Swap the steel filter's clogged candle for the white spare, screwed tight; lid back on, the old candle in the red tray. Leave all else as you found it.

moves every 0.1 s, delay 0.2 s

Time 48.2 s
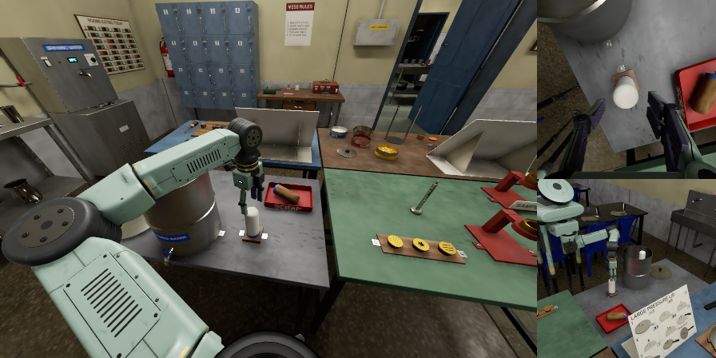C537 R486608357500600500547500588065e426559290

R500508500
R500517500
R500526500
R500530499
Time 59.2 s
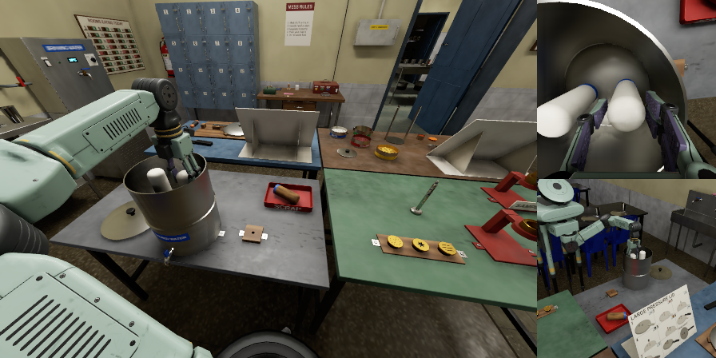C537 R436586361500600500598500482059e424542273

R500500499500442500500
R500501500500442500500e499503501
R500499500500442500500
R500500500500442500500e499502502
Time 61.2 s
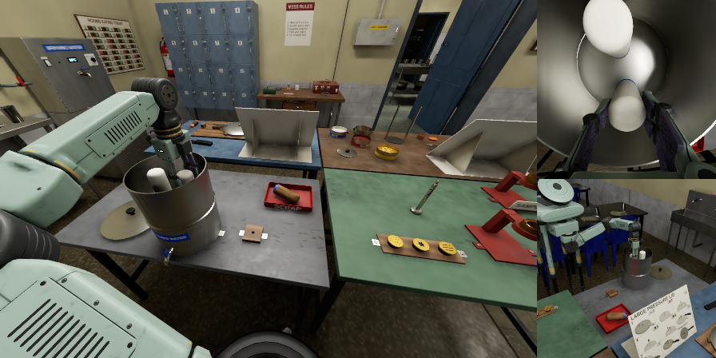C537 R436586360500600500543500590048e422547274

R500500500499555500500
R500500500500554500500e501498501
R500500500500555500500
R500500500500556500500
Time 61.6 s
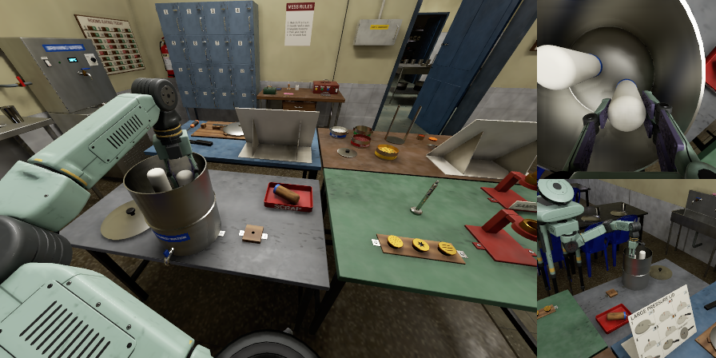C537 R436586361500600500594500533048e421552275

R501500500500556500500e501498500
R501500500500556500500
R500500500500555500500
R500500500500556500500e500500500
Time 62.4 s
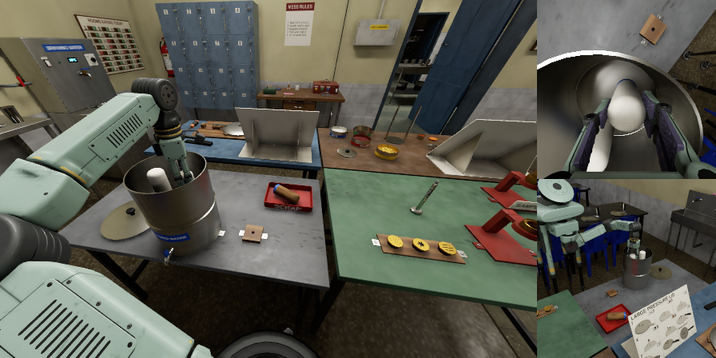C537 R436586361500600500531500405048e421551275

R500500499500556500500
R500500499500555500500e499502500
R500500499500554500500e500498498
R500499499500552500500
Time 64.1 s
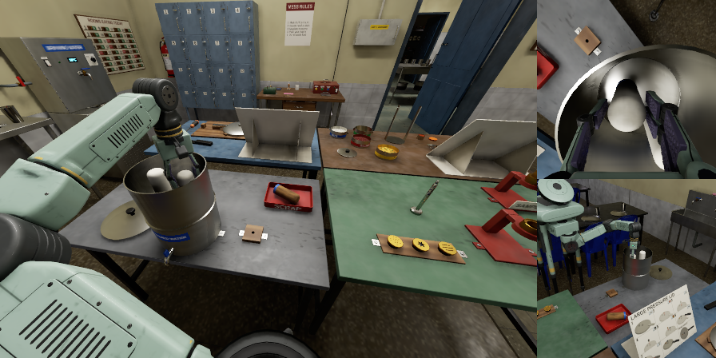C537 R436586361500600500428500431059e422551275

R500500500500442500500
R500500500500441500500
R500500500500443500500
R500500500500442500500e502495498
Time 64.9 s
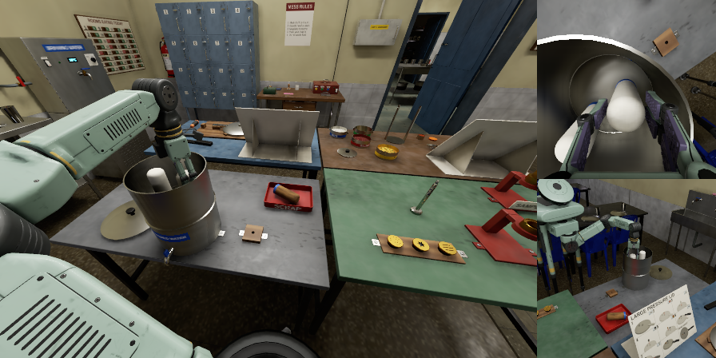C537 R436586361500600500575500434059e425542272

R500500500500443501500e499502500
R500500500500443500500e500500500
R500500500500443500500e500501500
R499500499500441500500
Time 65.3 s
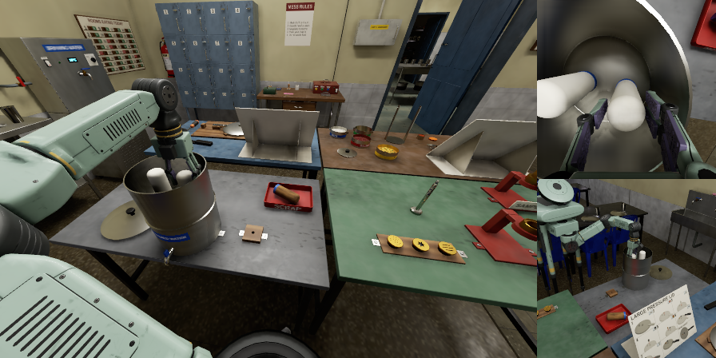C537 R436586361500600500599500513059e424543273

R500500500500443500500e499503501
R500499500500443500500
R500500500500442500500e499502501
R500500500500441500500e499501501
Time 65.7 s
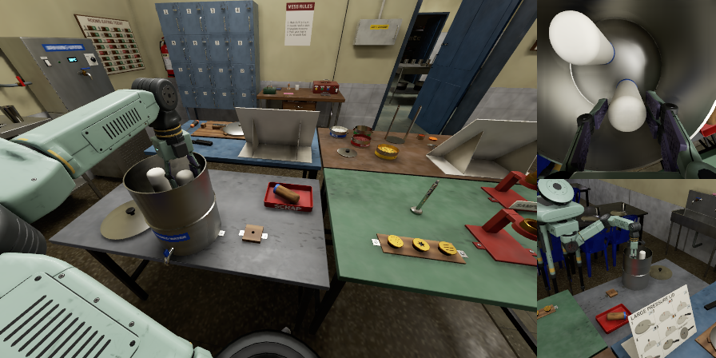C537 R436586360500600500558500582059e424542272

R500501500500442500500e500500501
R500501500500445500480e499502501
R500500500500463500500
R500500500500484500500
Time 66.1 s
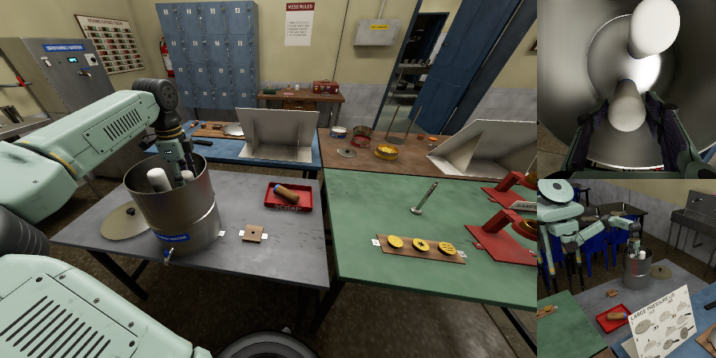C537 R436586361500600500479500598059e424542272

hold
R500500500500504500500
R500500500500523499500
R500500500500544499500
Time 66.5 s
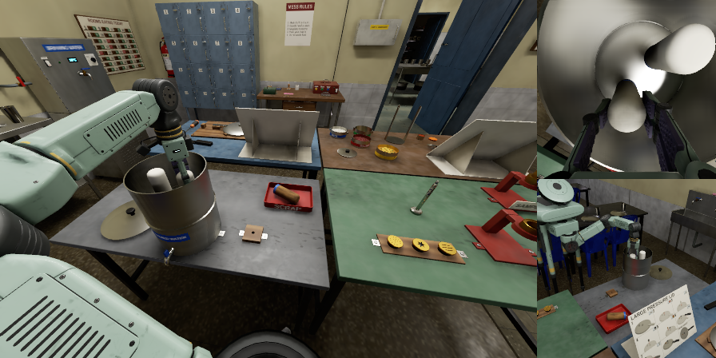C537 R436586360499600500447500585048e424543273

R501500500500554500500
R501500500500555500500
R501499500500554500500
R500499500500555500500
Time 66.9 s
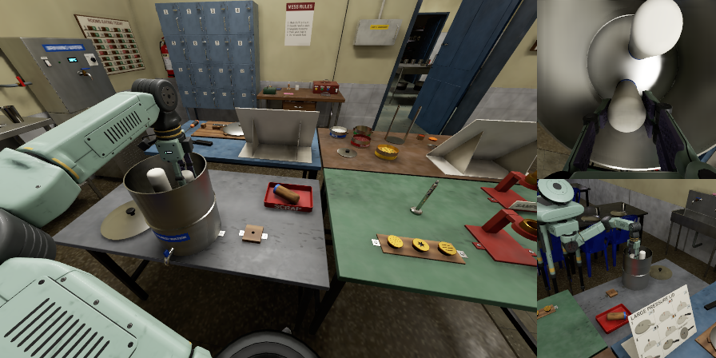C537 R436586360500600500496500600048e423546273

R500499500500556500500e497514506
R501499500500556500500
R501499500500555500500e500500500
R501499499500555500500
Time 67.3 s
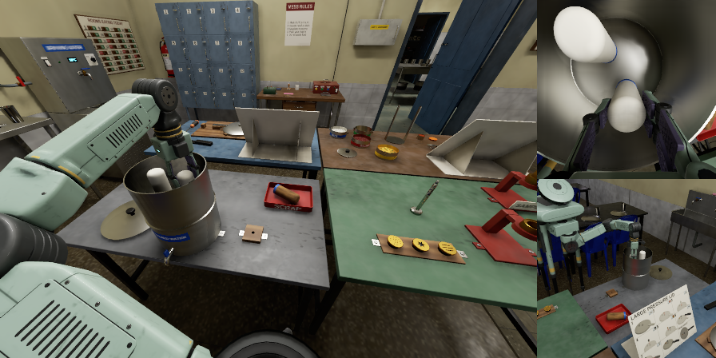C537 R436586361500600500568500573048e421551275

R500499499500555500500
R500499499500555500500e501497500
R500499499500555500500
R500499499500554500500e500501501
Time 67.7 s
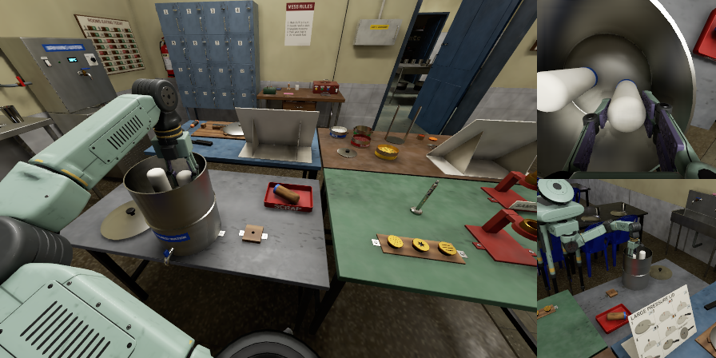C537 R436586361500600500600500503048e421553276

R500499499500555500500e501496499
R500499499500555500500
R500499499500556500500
R500499499500555500500e500499500
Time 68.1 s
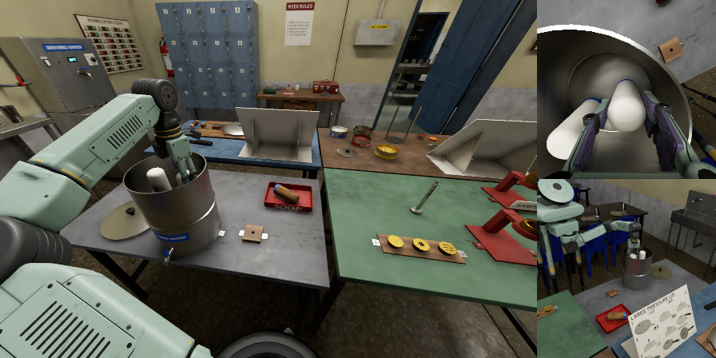C537 R436586361500600500572500431048e421552275

R500499499500556500500e502492499
R500499500500555500500
R500499500500555500500e499505501
R500499500500554500500e501497499
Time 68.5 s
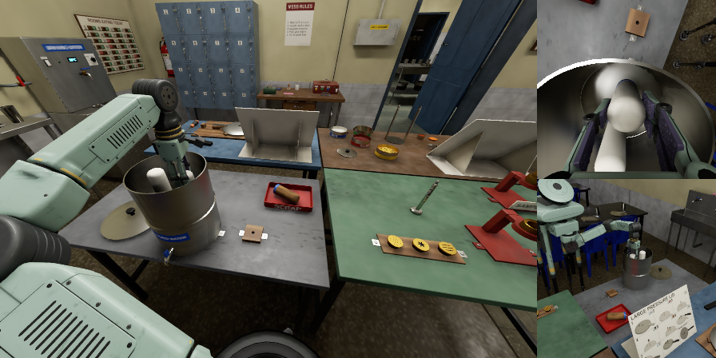C537 R436586361500600500500500400048e421551275

R500499500500554500500
R500499500500552500500
R500499500500534500500
hold
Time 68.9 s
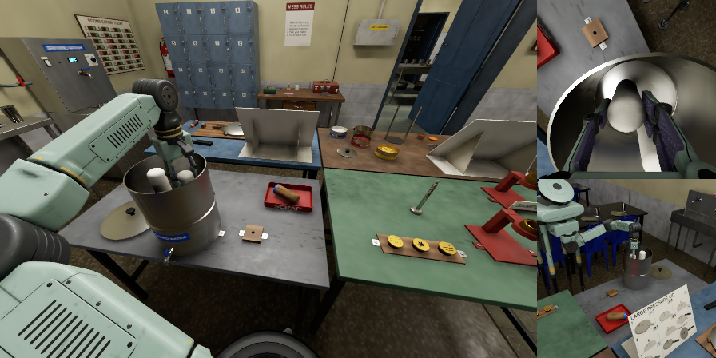C537 R436586361500600500430500429048e421552275

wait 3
R500498500
hold
hold
R500497500500499500511
R500498500500497500500
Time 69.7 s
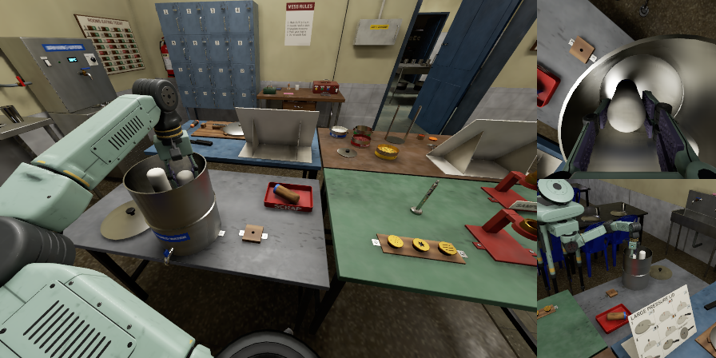C537 R436586360500600500412500453048e421554276

R500498500500491500500
R500501500500482500500
R500501500500466500500
R500500500500452500500
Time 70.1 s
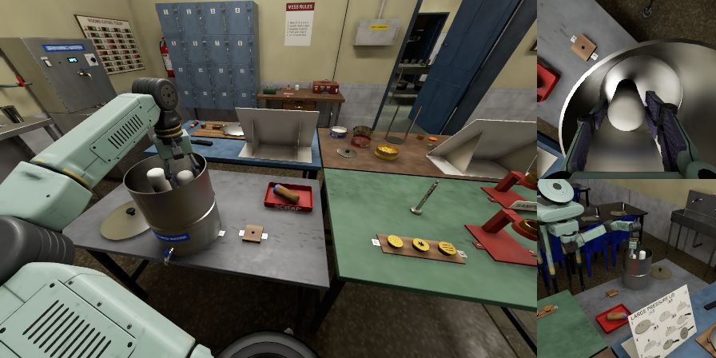C537 R436586361500600500416500445059e421553276

R500500499500444500500
R499500500500443500500
R500500500500442500500e505484495
R500500500500441500500
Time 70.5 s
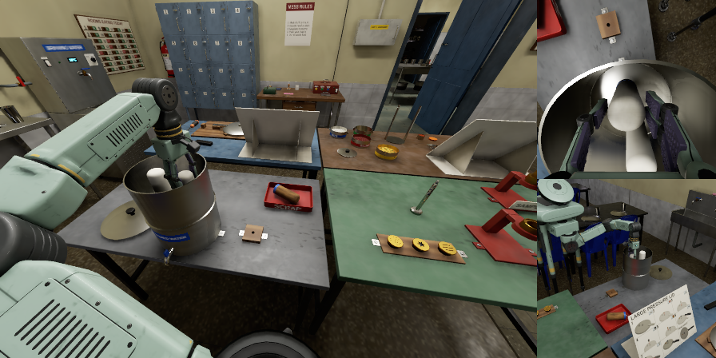C537 R436586360500600500470500405059e422550275

R500500500500442500500
R500500500500443500500
R500500500500442500500e501497499
R500500500500442500500
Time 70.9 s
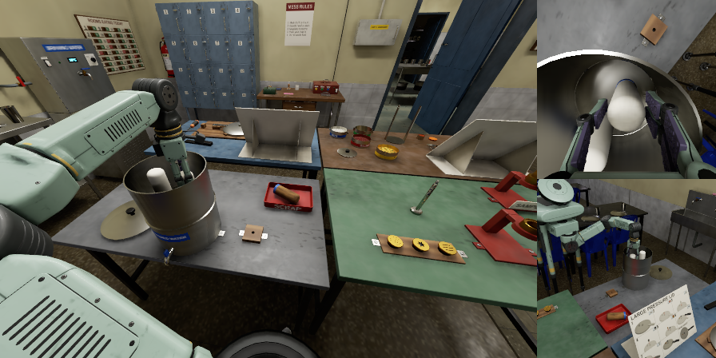C537 R436586361500600500551500414059e424544273

R500500500500443500500e498504500
R500499500500441500500
R500500500500441500500e499503500
R500500500500442501500e499502499
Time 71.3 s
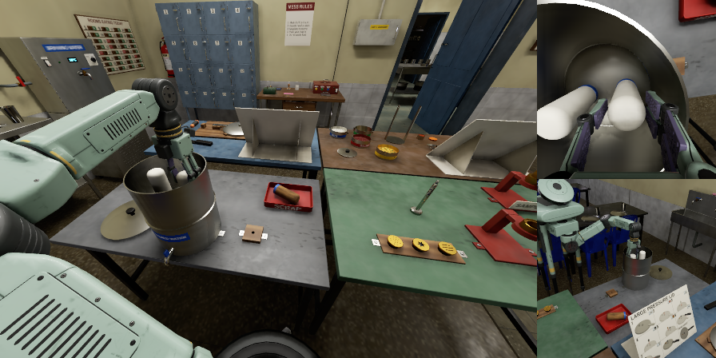C537 R436586361500600500598500479059e424542273

R500501500500443500500
R500500500500443500500e500500500
R500499500500441500500
R500500500500442500500e500500500
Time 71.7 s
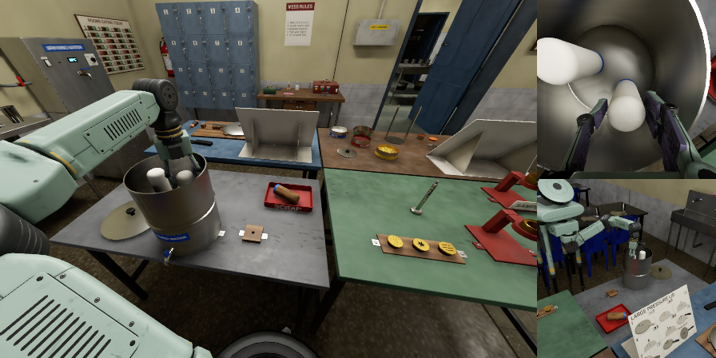C537 R436586361500600500581500559059e424542273

R500500500500443500500e499501500
R500500500500443500500e500500500
R500500500500442500500e500501500
R500500500500445500480
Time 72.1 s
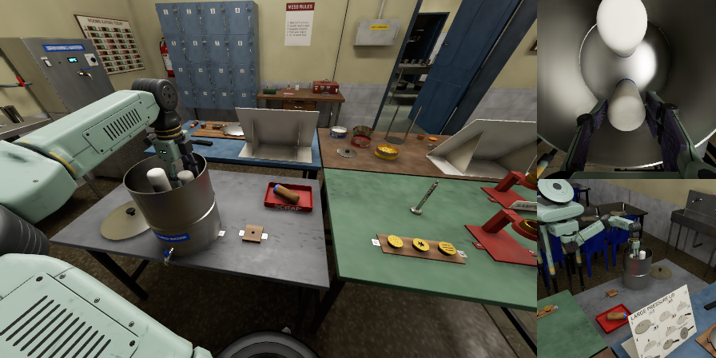C537 R436586361500600500511500599059e424542273

R500500500500463500500
R500500500500483500500
R500500500500496500500
R500500500500504500500
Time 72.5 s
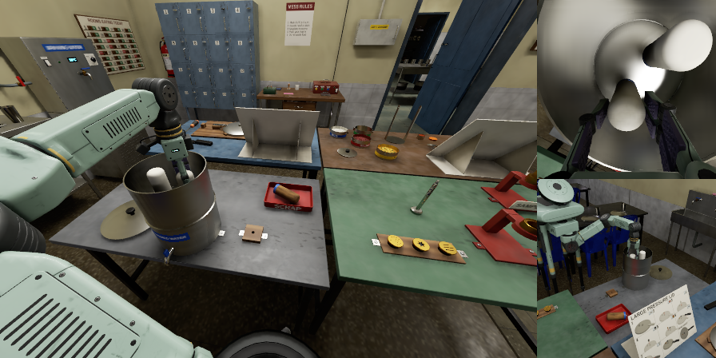C537 R436586361500600500449500586052e425541272

R500500500500524500500
R500500500500544500500
R500500500500554500500
R500500500500556500500e493517505
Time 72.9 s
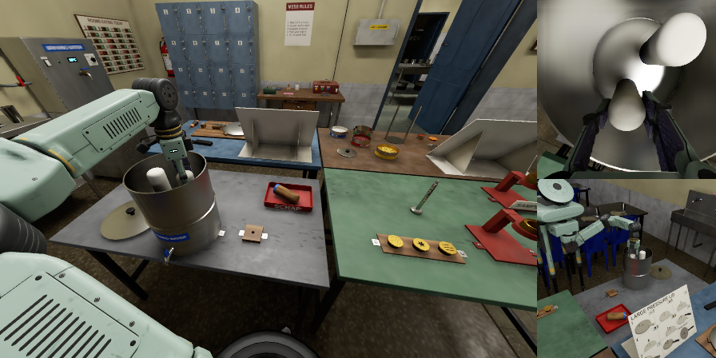C537 R436586361500600500468500595048e425541272

R500500500500556500500
R500500500500556500500
R500500500500556500500
R500500500499556500500
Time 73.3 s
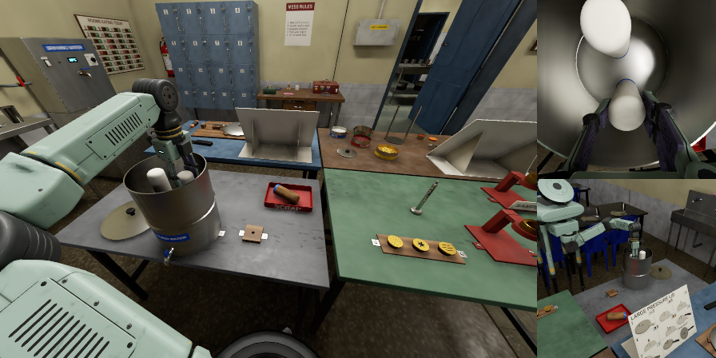C537 R436586361500600500545500589048e422548274

R500500500499556500500
R500500500500556500500e501499501
R500500500500555500500
R500500500500556500500
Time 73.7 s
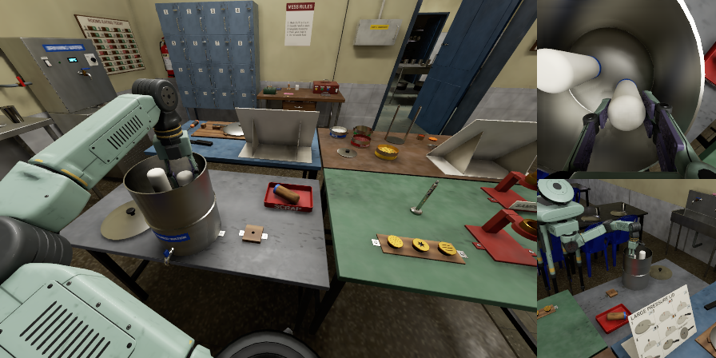C537 R436586360500600500596500529048e421552275

R500500500500556500500e500499500
R500500500500556500500e501495499
R500500500500556500500
R500500500500555500500e500500501
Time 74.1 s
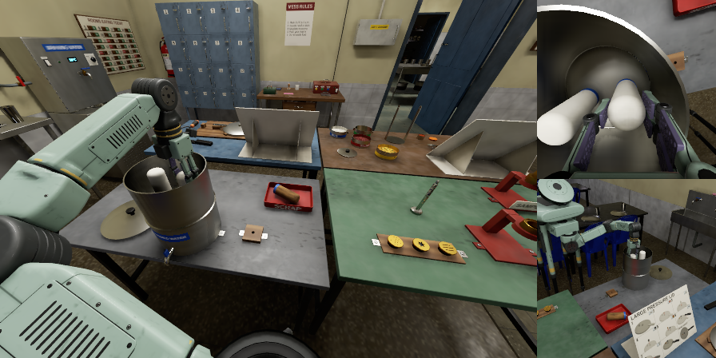C537 R436586360500600500587500451048e421552275

R500500500500557500500e501497499
R500500500500555500500
R500499500500556500500e500500500
R500499500500555500500e501496499
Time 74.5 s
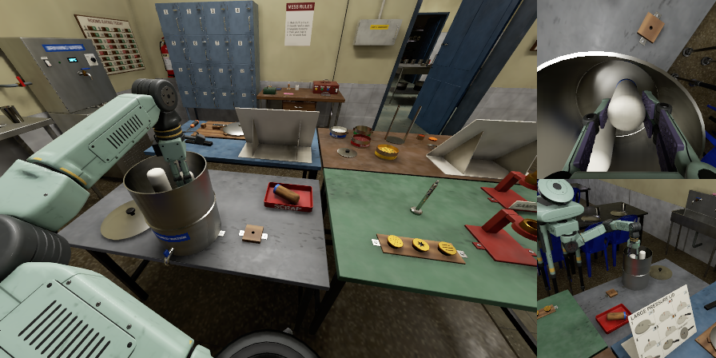C537 R436586361500600500526500403048e421551275

R501499500500548500500
R500499500500542500500
R500499500500538500500e499504501
R501499500500538500500e501495497
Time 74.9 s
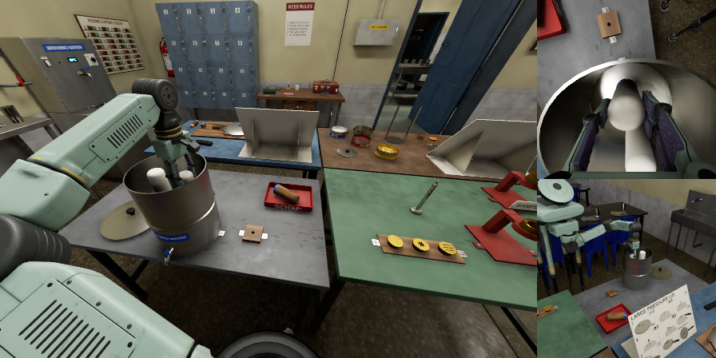C537 R436586361500600500456500410048e421552275

R500499499500540500500
R500499500500539500500
R500499500500525500500e500501501
hold
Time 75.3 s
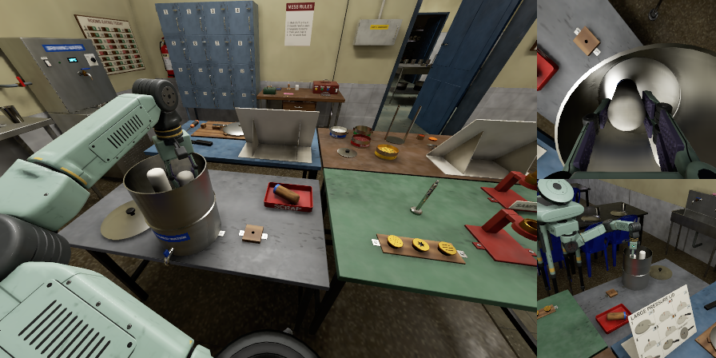C537 R436586361500600500417500444048e421551275

R500500500
hold
R500500500500504500513
hold
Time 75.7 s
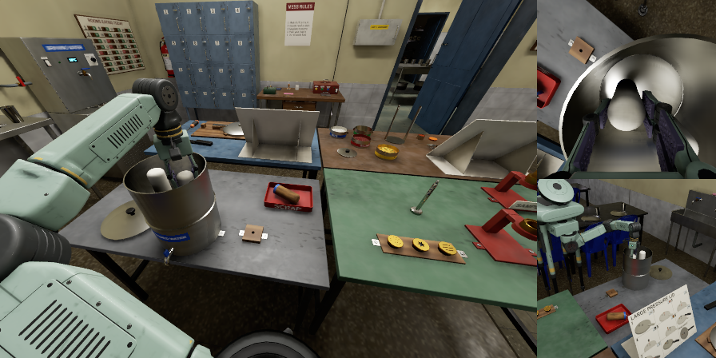C537 R436586361500600500411500454048e421552275

R500500500500504500500
hold
R500498500500500500500
R500490500
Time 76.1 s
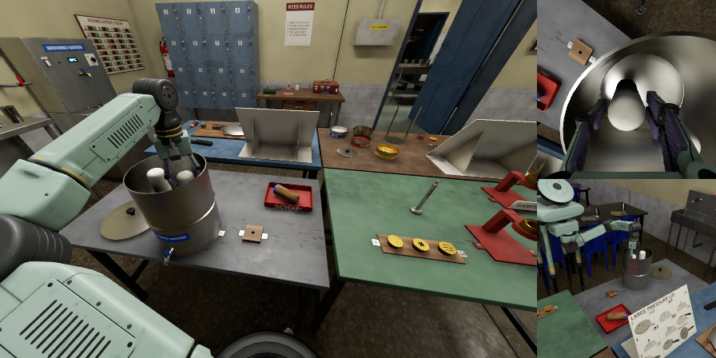C537 R436586361500600500409500458061e421552276

R499479500500499500493
R497467500501497500500
R491461501502493500500
R479468502505484501500
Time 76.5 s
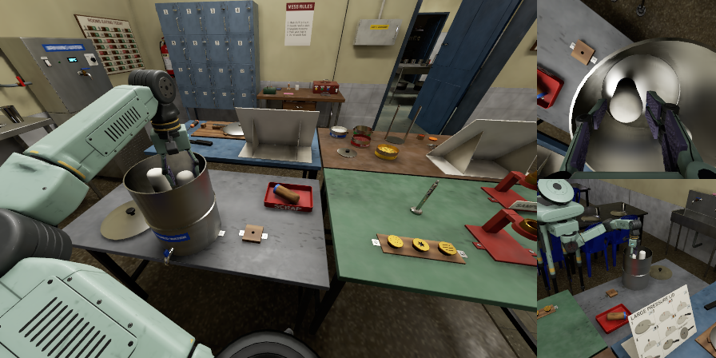C537 R436580361500600500410500457059e422550276

R467481502508475502500
R458490502510470501500
R457492502510469500500
R458493503511469499500
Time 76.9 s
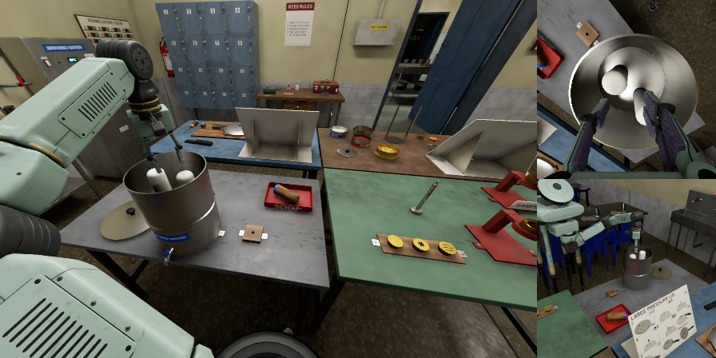C537 R426568361497600508424503435054e424544274

R457493503511468499500
R457493503512469497500
R458492503512470496500
R459493503512470495500
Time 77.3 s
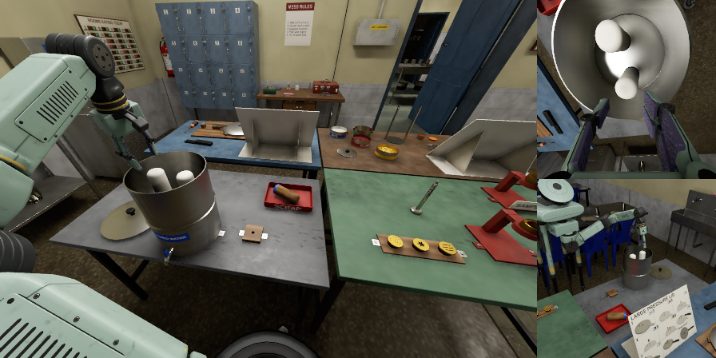C537 R408565362493598521461516409054e422543268

R458493502513470495500
R460495502513471494500
R461497502513471493500
R463502503514471491500
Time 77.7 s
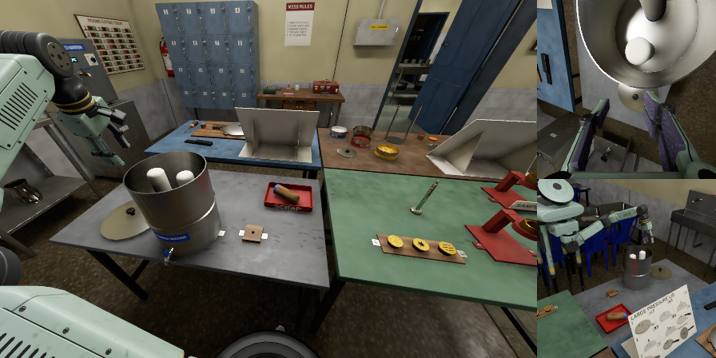C537 R390562363488593534503534406054e421544265

R467506503514473491500
R469511502515473490500
R472515502515473489500
R476522502515473487500
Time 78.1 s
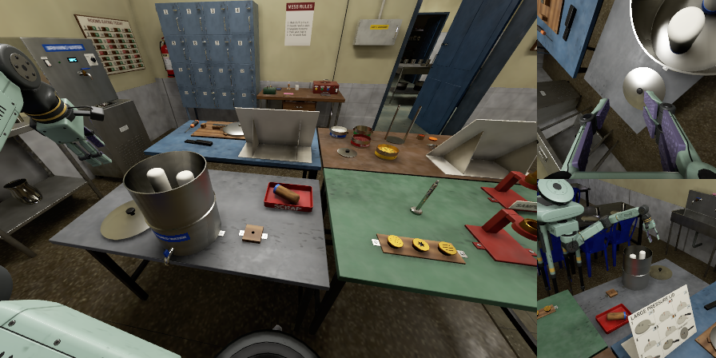C537 R376563365484587546544548424054e419548262

R479527502516474486500
R483534501516475486500
R487539500516476485500
R491545501516477484500
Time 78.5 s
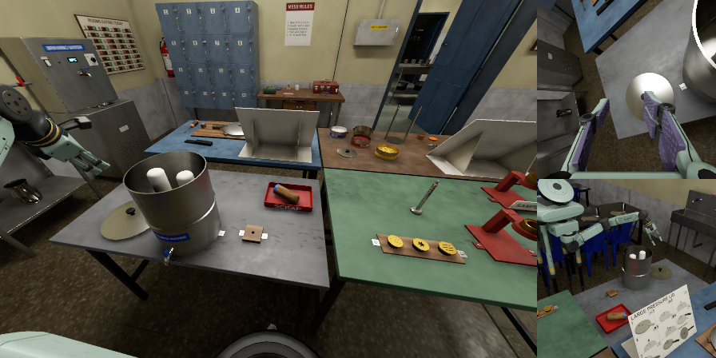C537 R366573365480579558577549459054e415556255

R493551501516477483500
R494554501517478482500
R495552500517479482500
R495554500517480482500
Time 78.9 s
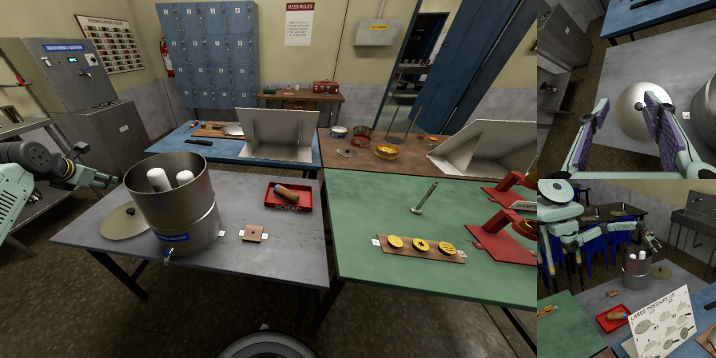C537 R362593366476570567594534498054e411570245

R496553501515483483500
R497552500511488487500
R498549499507492492500
R499539500503497496500
